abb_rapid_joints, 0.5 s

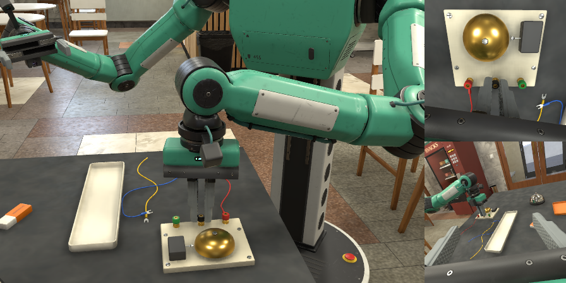R joints 13 47 12 99 121 -69 129, 581 -385 213, 46 89 -7, 88 -46 -13, 110. L joints 62 15 -57 76 -123 104 77, 679 79 31, 1 -1 -100, 48 -88 1, 11. Torso joints 568. Camera 1165 377 396, -80 -46 -39, -50 87 1
T_ROB_R: MoveAbsJ [12.8,46.9,12.1,99.3,121.0,-69.4,129.1], vmax, fine, tool0;
T_ROB_R: g_MoveTo 110.0;
T_ROB_L: MoveAbsJ [62.2,15.2,-56.7,75.9,-123.4,104.5,76.7], vmax, fine, tool0;
T_ROB_L: g_MoveTo 10.9;
Set_torso [568.1];

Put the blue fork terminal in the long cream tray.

T_ROB_L: MoveAbsJ [62.8,15.2,-57.3,75.6,-122.6,104.5,76.8], vmax, fine, tool0;
T_ROB_L: g_MoveTo 21.9;
